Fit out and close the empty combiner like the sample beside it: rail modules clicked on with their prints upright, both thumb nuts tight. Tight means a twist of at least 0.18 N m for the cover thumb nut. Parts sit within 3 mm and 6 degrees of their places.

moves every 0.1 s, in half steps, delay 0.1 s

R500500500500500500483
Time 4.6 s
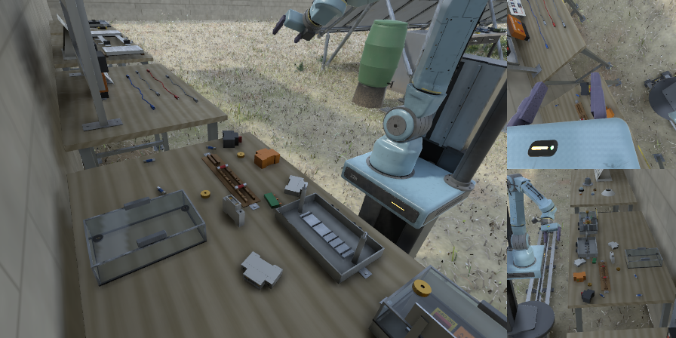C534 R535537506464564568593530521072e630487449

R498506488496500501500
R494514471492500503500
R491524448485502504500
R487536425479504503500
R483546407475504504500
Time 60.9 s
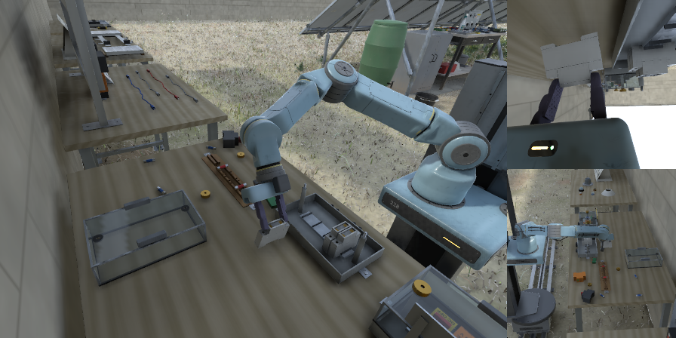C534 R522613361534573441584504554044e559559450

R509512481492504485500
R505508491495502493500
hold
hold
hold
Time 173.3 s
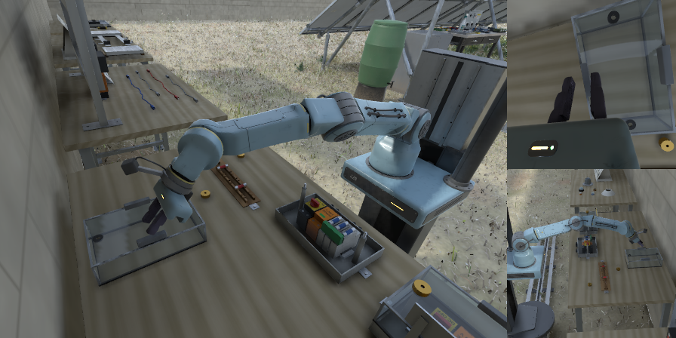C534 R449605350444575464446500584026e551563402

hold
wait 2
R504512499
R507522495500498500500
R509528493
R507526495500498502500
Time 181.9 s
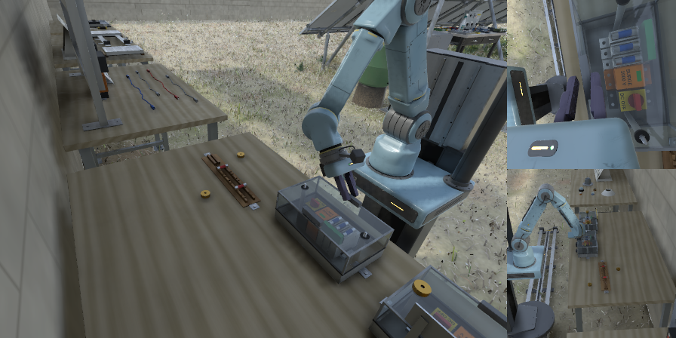C534 R561605378536573442416499446020e585502433

R498472500502500500519
R485470504503500507500
R464472509506500517500
R433484516512496528500
R406498523517494537500
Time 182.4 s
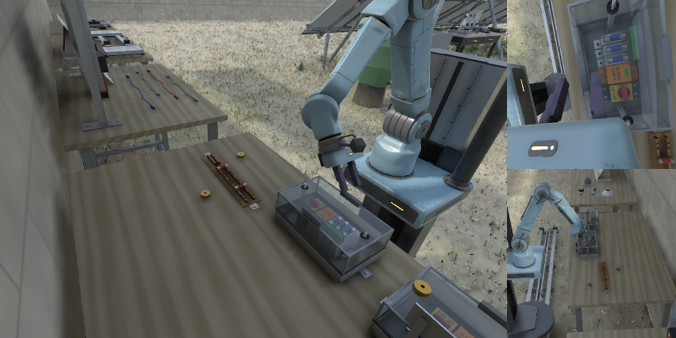C534 R554598380527580446417492445039e589499435

R389506528519492535500
R380504531522488531500
R380504531523486526500
R380502531523486524500
R380502533523486524500
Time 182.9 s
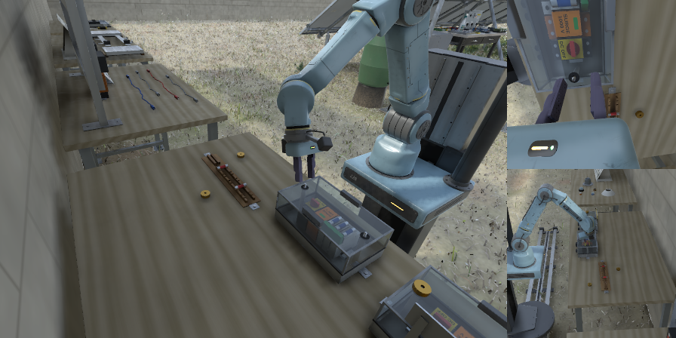C534 R526599387510593463427482435039e581505431

R380504533523484522500
R378506533525484520500
R380508533525484520500
R382516533524484516500
R382526531523484511500
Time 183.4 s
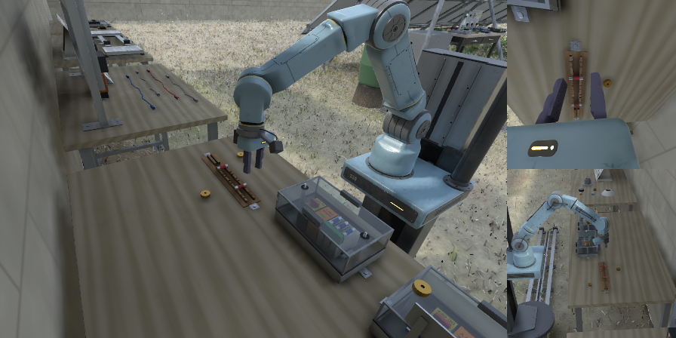C534 R494600395495599485441485421039e566519424

R390546531521486505500
R411562525516488498500
R437570519509490493500
R458568512503494490500
R475552506501496492500
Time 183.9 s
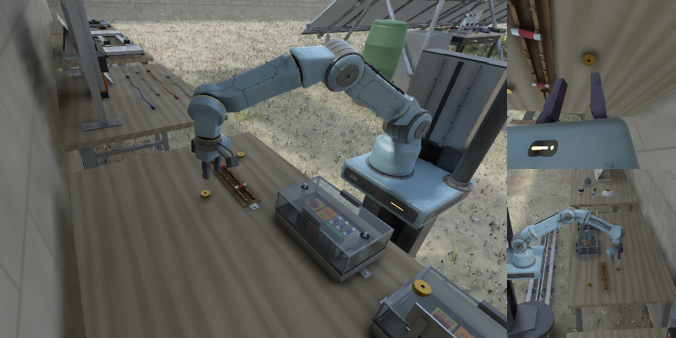C534 R470614401496600499451497413039e547544423

R481540505501496494500
R492522503501498496500
hold
hold
hold
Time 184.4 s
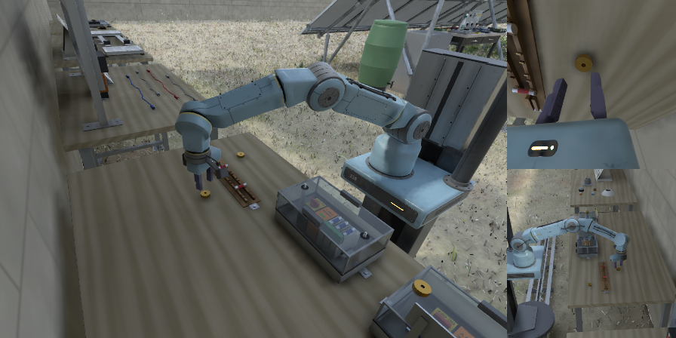C534 R467621402500600500453500412039e543552423

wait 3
R501516494
R503530490
R505536491
R505528497
R502522500
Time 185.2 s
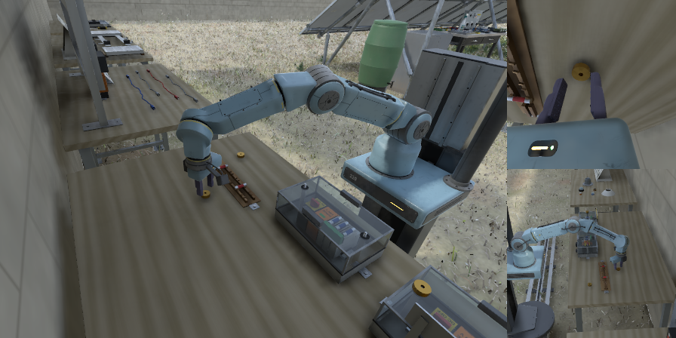C534 R468627401500600500453500412039e543554422

R500514500
R500508502
hold
R500500500
R500498500500500500479
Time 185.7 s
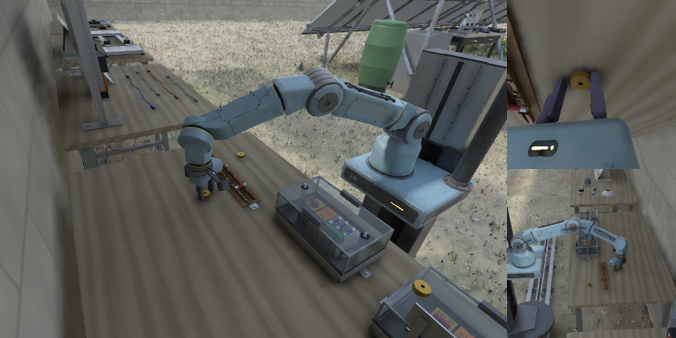C534 R468629401500600500453500412039e543555422

hold
R500500500
hold
hold
hold
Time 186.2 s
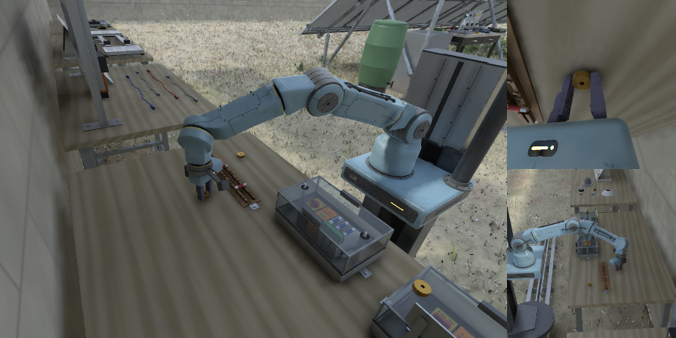C534 R468629401500600500453500412026e543555422

hold
hold
R500490500
R502478500
R519464497500496500500
R540456492500492500500
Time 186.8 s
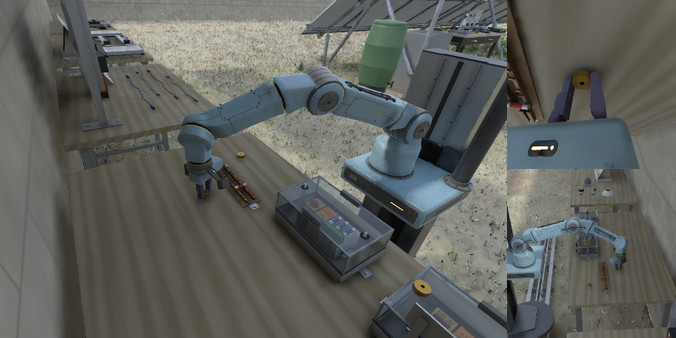C534 R469625401500600500454500411026e544551422

R567454484500486500500
R588460480500482500500
R604460477500478498500
R617456475500476498500
R619454475502476500500
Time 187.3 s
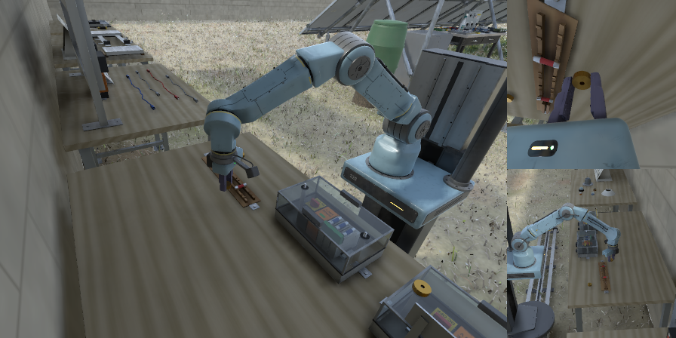C534 R490615396500600500467500406026e561526420

R625452474500476500500
R619456475500476498500
R615458476500476498500
R600460478500480498500
R585466482500482500500
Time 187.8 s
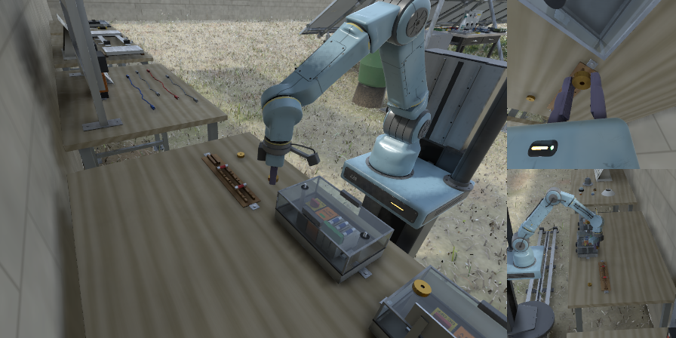C534 R522603390500600499488499401026e584506423

R563482485502486500500
R540502490502492498500
R519512495500496498500
hold
R502500500
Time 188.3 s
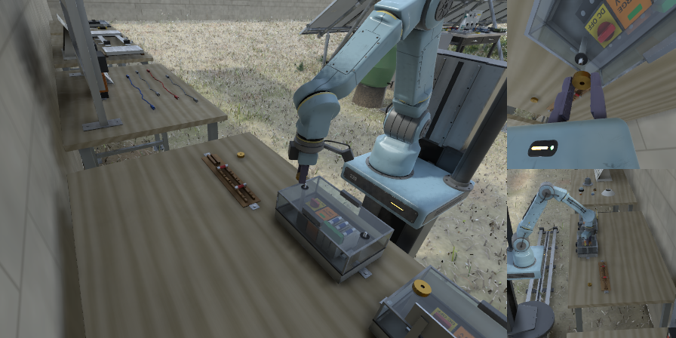C534 R534601388500600500497500400026e590503424

hold
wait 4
R502502500
R506506501
R508506499
R508506499
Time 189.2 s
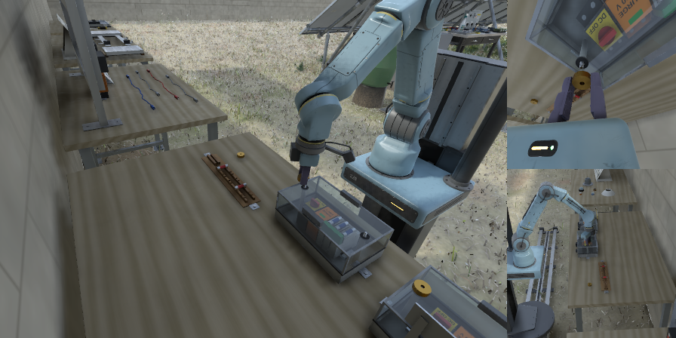C534 R535602388500600500497500400026e590503424

R508506501
R508508501
R506510501
R502512500
R500512500
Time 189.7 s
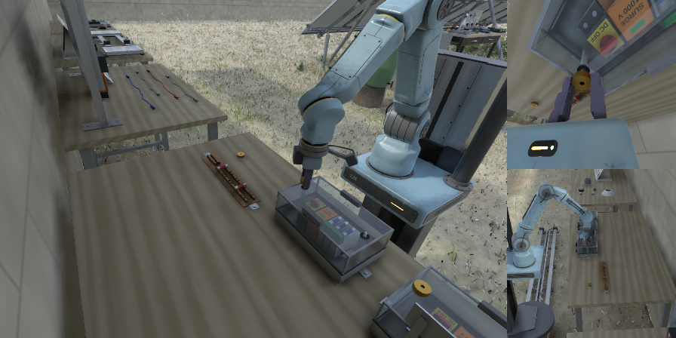C534 R537605388500600500497500400026e590503423

R500512500
R500512500
R500500500
hold
hold
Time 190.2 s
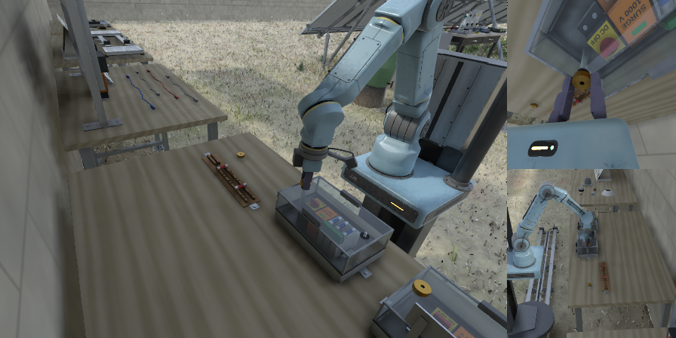C534 R537606388500600500497500400026e590503423

hold
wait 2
R496502501500532500500
R492502503500566502500
R491504507502590502500
R491504509500608500500
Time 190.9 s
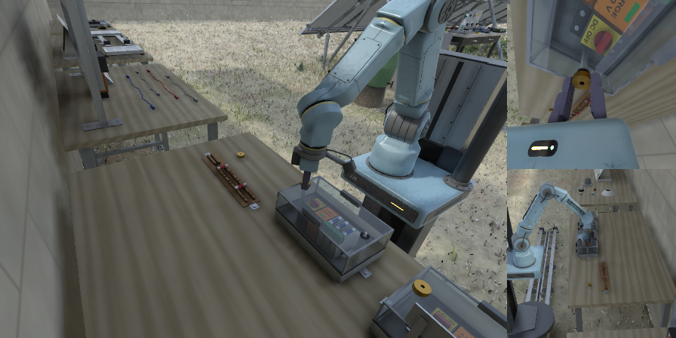C534 R536606388500600500457500410026e592504419

R490504511500614500500
R492504513502616500500
R496504514502616500500
R498504516502614502500
R502504516502616502500
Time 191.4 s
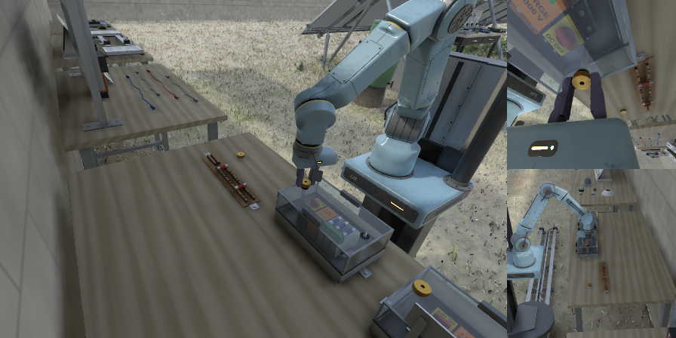C534 R534606391500600500400500493026e596506412

R504504517502618500500
R506504515502618500500
R508504513502616502500
R510506512502616500500
R511506510502614500500
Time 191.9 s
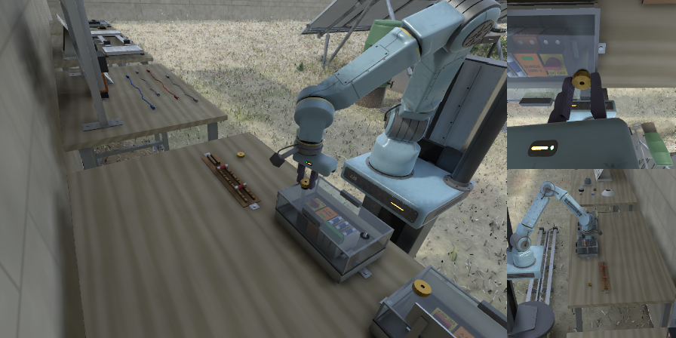C534 R536606394501600499455501589026e603510402

R509504507504600501500
R509506505504584501510
R505506505504548501500e517524466
hold
hold
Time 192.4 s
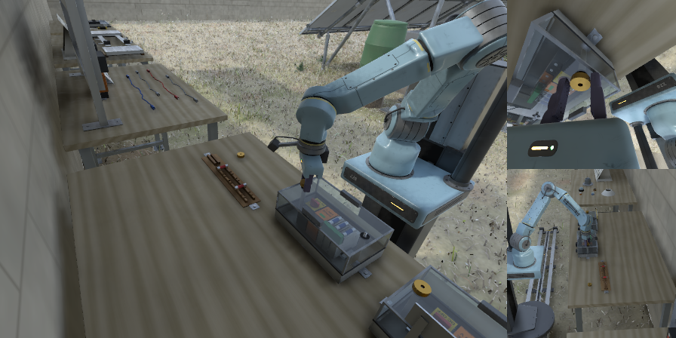C534 R537607394501600500503500600036e608516393

R498498502500494500500
R493496503500468500500
R489496506500438500500
R488498502498412500500
R486500496498394500500
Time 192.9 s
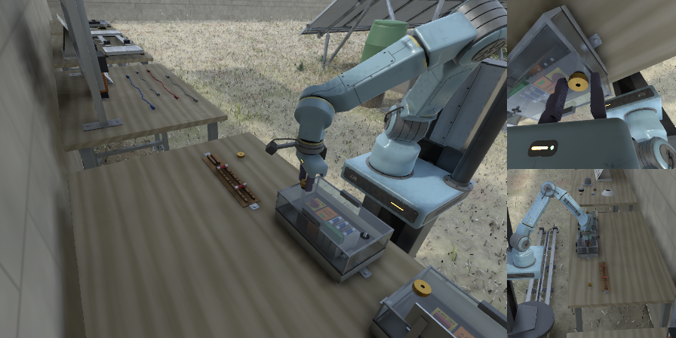C534 R535606395500600500462500593036e604512399

R487498490500386500500
R488498486500386498500
R490500484500388498500
R494500485498386498500
R499498482498388500500
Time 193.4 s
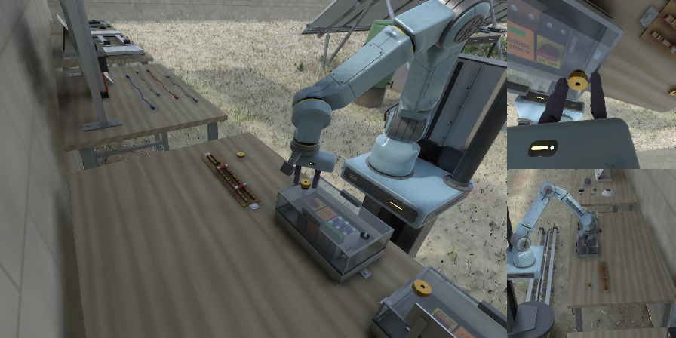C534 R533606392500600500401500512036e597508409

R501500482500386500500
R507500483500386500500
R508500485500388498500
R512500488500384498500
R514500490500386500500
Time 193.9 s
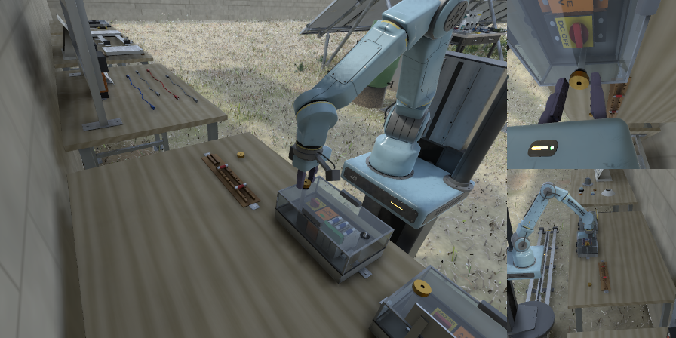C534 R535606388500600500442500419036e592505417

R517500494500388500500
R519500497500386498500
R516500500500386498500
R516500502498386500500
R515498506498386500500
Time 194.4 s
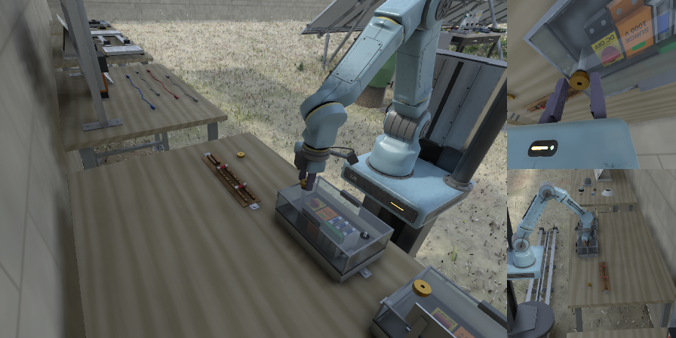C534 R539606388500600500551500414036e589503425

R515498510500386500500
R508500513500386500500
R504500515500390500500
R500500514500402500500
R499500510500422500482
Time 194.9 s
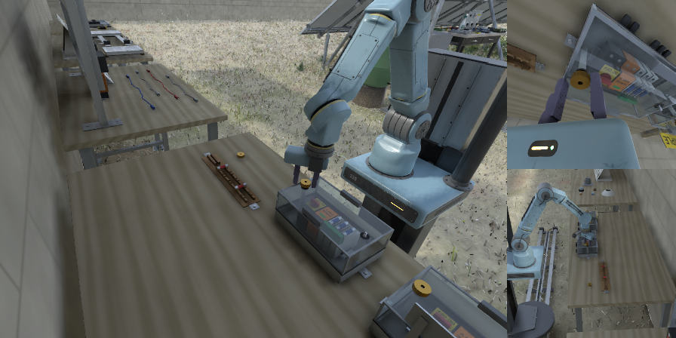C534 R541606391500600500600500495036e586501434

R497500506500456500500
R498500502500484500500
hold
hold
hold
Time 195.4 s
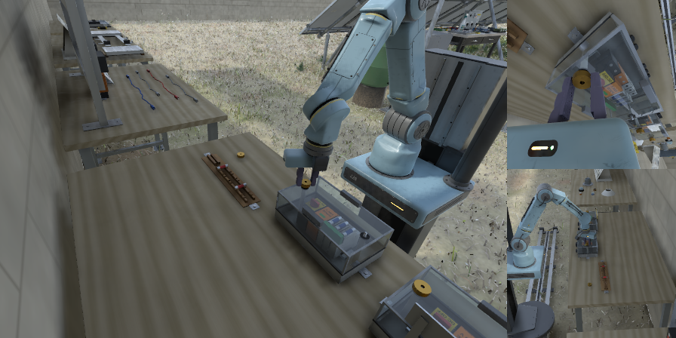C534 R540606392500600500600500509025e584501435

R500500500500500500490
hold
hold
hold
hold
R501500496500534500500
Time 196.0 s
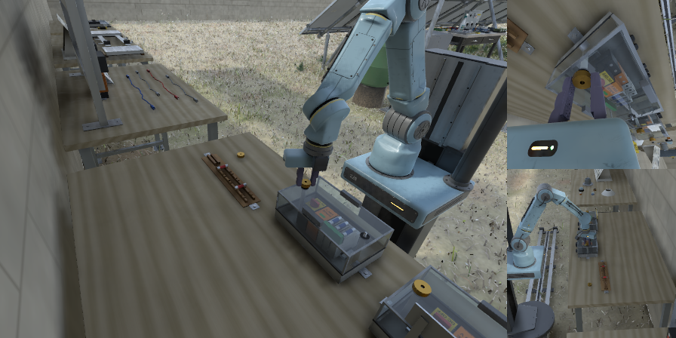C534 R540606392500600500600500506025e584502435

R499500494500568500500
R497500492500594500500
R495500491500610500500
R491500493500616500500
R489502494500618500500
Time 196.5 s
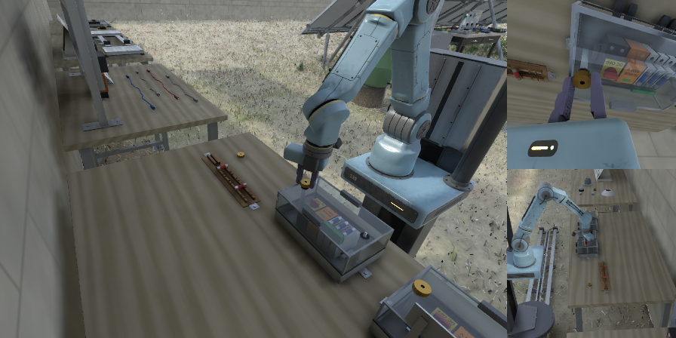C534 R539606389500600500571500430025e588502429

R488502496500618500500
R488502500500618500500
R488502502502618500500
R487502506502618500500
R489502508500620500500
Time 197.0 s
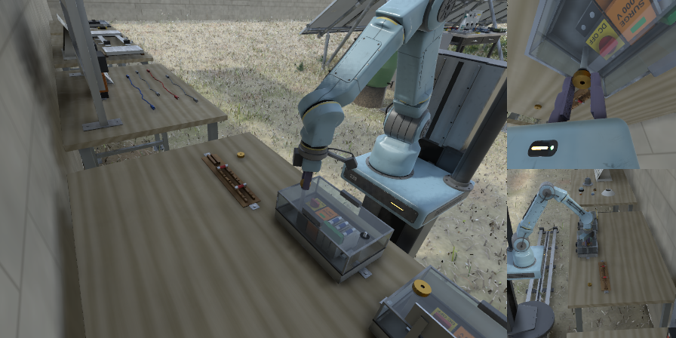C534 R536606388500600500470500405025e591504421

R490502513502618500500
R492502515502618500500
R494502515502616500500
R497502518502618500500
R499504518502616500500
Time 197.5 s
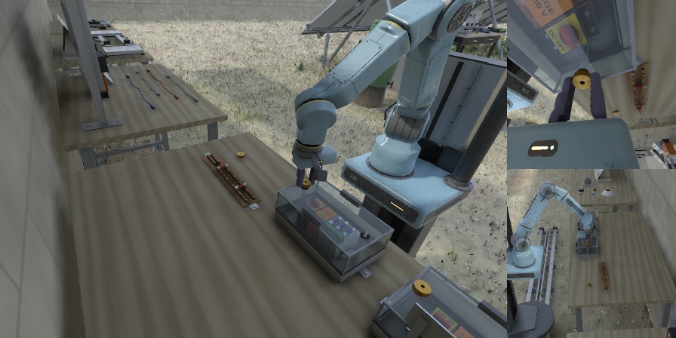C534 R534606391500600500401500483025e596506413

R501504518502618500500
R505504519502618500500
R508504517502616500500
R510504516502618500500
R510504512504620501500
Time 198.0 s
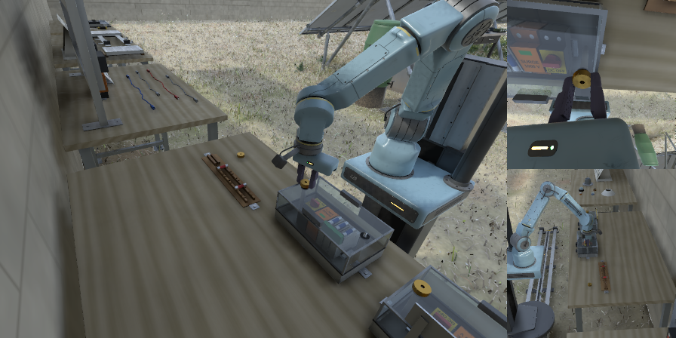C534 R536606394500600499440501580025e603510403

R510504512504614501500
R509504509504602501500e533538442
R507504509504584501511e535554428
R503504508504550501500e524546445
R501504508
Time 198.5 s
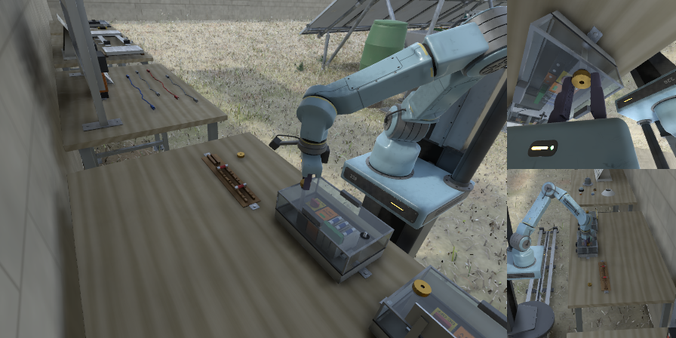C534 R538606394500600499516501599034e610520389

hold
R500500500500494500500
R495502503500468500500
R491502509500438500500
R487500506500412500500
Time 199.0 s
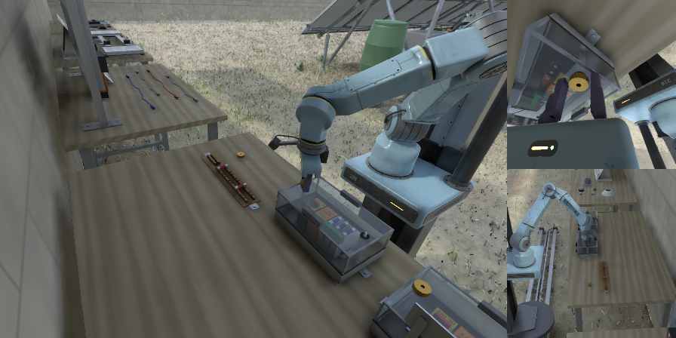C534 R537606396500600500495500600036e608518391

R484498498500394500500
R485500490498390498500
R488500488498386498500
R490500486498388500500
R492498485500388500500
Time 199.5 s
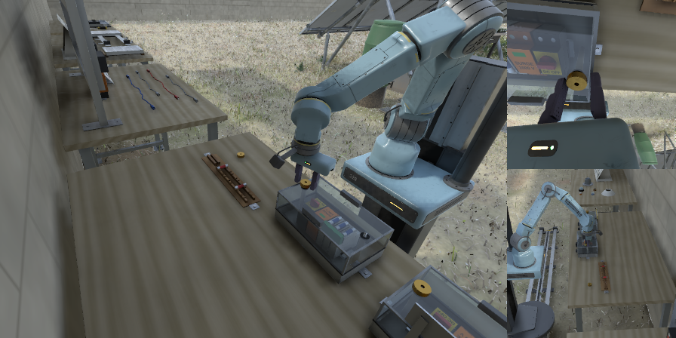C534 R533606393500600500407500538036e600510403

R494500483500388498500
R499500482500390498500
R503498482498388500500
R506500485498388500500
R510500487500388498500
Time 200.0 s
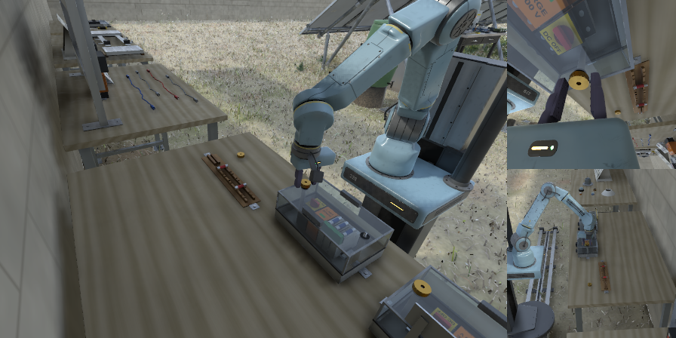C534 R534606389500600500421500438036e595507412

R512500488500388498500
R516498490500388500500
R517500494500386500500
R517500496500388500500
R516500498500386500500
